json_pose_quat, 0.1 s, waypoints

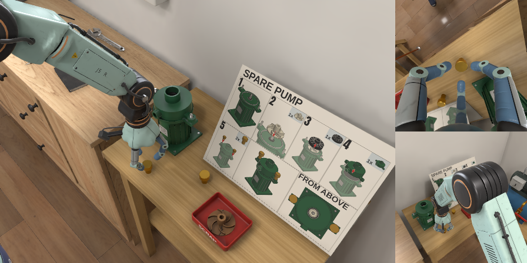R 460 71 845, -1 0 -100, 77 64 -1, 44, tips 0 -30 147, 26 15 146, -26 15 146. Camera 274 -511 1625, 34 56 -75, 84 -54 -2
{"arm": {"position": [0.460, 0.071, 0.845], "rotation": [0.006, -0.425, -0.905, 0.003], "gripper": 0.044, "thumb": [0.000, -0.030, 0.147], "index": [0.026, 0.015, 0.146], "middle": [-0.026, 0.015, 0.146]}}

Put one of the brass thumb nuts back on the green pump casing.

{"arm": {"position": [0.460, 0.071, 0.839], "rotation": [-0.001, -0.426, -0.905, -0.001], "gripper": 0.040, "thumb": [0.000, -0.027, 0.146], "index": [0.023, 0.013, 0.146], "middle": [-0.023, 0.013, 0.146]}}
